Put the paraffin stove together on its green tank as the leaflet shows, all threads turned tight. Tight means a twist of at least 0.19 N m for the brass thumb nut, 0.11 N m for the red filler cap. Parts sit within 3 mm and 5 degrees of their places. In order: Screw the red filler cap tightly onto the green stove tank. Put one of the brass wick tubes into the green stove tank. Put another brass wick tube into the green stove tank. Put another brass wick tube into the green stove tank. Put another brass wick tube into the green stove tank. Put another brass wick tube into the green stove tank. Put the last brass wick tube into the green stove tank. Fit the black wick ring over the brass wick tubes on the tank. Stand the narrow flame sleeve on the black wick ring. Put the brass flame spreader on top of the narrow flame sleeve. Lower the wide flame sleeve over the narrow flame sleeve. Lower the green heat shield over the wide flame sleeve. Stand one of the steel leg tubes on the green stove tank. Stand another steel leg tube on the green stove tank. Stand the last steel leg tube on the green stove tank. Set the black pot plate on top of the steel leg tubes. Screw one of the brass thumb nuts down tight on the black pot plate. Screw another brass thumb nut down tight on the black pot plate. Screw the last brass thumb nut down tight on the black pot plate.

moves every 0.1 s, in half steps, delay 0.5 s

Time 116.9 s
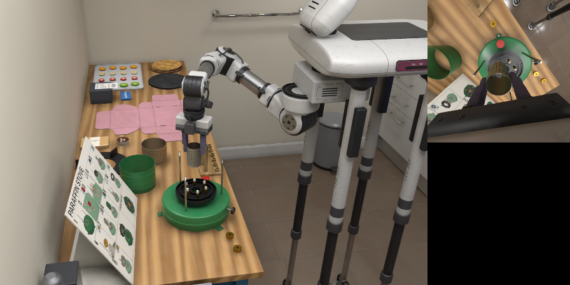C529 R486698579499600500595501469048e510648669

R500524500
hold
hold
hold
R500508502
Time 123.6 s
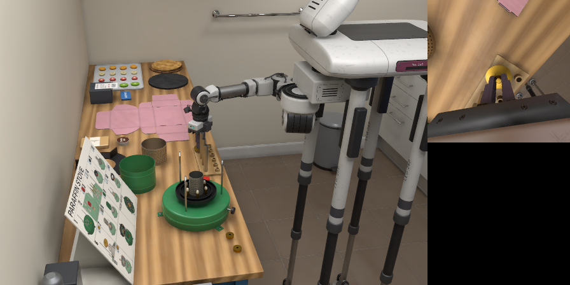C529 R487745674499600500555500583013e572687707

R500408500
R500390498e496454500
R500386496e496442498
R500402482e495422494
R501426458e489422491
R500450428e475444491
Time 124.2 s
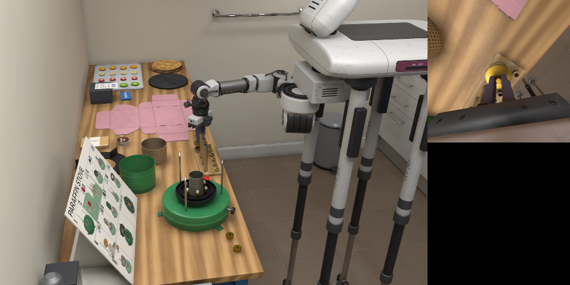C529 R487733674499600500555500584013e572681707

R499472403
R500484389
R501488383
R501488381
R499488383
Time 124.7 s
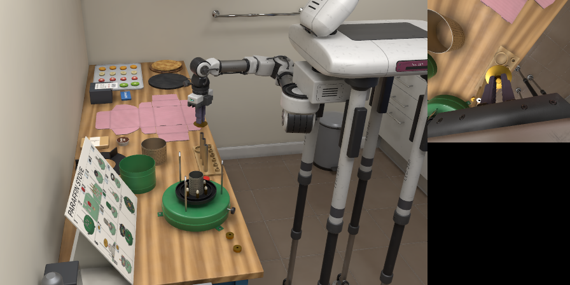C529 R487712666499600501555500584013e568665706

R499486383
R501486383
R501488383e413482460
R501488385e410484450
R499488383e411478442
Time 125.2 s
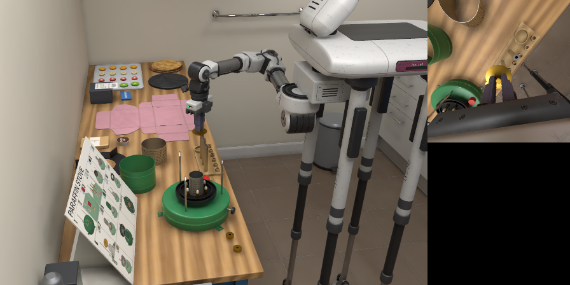C529 R487708641500600501555500583013e556660703

R499486383e416468431
R499486383498500502500
R501488385e419486421
R501490387e420494416
R500496393e422512418
